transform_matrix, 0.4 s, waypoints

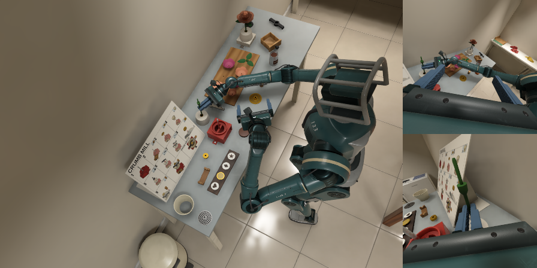R 686 -58 127, 61 75 -25, 78 -63 1, 6. L 374 45 439, 32 -87 -37, -92 -38 12, 110. Base. Camera 196 732 1635, 26 -38 -89, -94 -30 -15
right matrix: 0.149 0.776 0.613 0.686 0.197 -0.631 0.750 -0.058 0.969 0.009 -0.247 0.127; gripper: 0.006
left matrix: 0.251 -0.915 0.316 0.374 -0.303 -0.384 -0.872 0.045 0.919 0.124 -0.373 0.439; gripper: 0.110
base: 0.000 0.000 0.000

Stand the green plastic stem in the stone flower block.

right matrix: 0.150 0.775 0.614 0.687 0.197 -0.632 0.749 -0.058 0.969 0.009 -0.247 0.109; gripper: 0.000
left matrix: 0.251 -0.915 0.315 0.374 -0.303 -0.384 -0.873 0.045 0.919 0.124 -0.373 0.439
